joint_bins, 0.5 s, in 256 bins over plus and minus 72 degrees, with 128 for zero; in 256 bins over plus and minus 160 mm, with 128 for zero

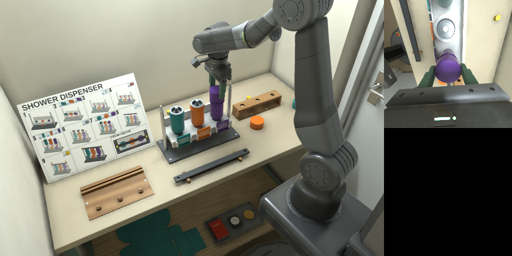R joints -11 30 85 0 65 106, 540 28 217, 0 0 -100, 100 -9 0, 58. Torso joints 511. Base. Camera -230 614 907, 63 -39 -67, -54 -84 -3

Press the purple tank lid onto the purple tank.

128 129 129 128 125 128 111 128 128 128 128
